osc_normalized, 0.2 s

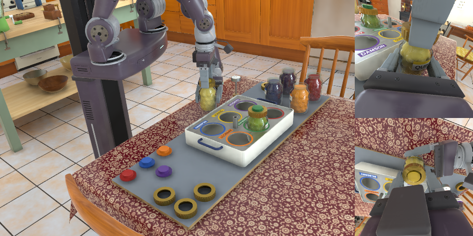R 392 -67 145, -1 -1 -100, -11 99 -1, 58. L 393 -72 75, 17 -97 -17, -98 -18 0, 70. Base. Camera 796 -1200 660, -38 79 -48, 92 38 -10

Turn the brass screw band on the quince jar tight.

[-0.001, -0.001, 0.002, -0.002, 0.002, -0.041, -0.01, -0.002, 0.000, 0.001, 0.000, 0.000, 0.000, -0.23, 0.000, 0.000, 0.000]
